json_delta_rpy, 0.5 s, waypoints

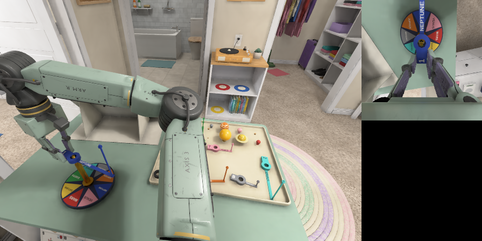R 607 319 157, 0 0 -100, -88 47 0, 23. Base. Camera 243 -6 532, 79 -6 -61, -7 -100 0

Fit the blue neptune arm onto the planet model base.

{"arm": {"position": {"x": -0.6, "y": 0.1, "z": -60.0}, "grip": 0.15}, "base": {"forward": -0.1, "left": -0.2, "turn_left": 0.0}}
